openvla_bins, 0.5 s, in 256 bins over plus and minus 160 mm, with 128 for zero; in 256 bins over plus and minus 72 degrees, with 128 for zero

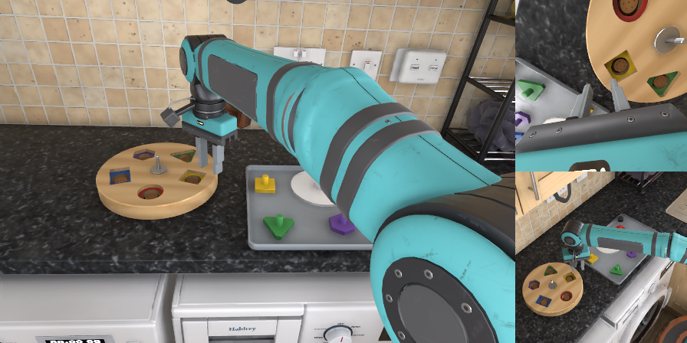R -102 -15 737, -5 84 54, -80 -36 48, 32. Camera 476, 5 -84 -55

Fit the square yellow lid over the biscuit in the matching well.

204 126 151 129 121 124 75
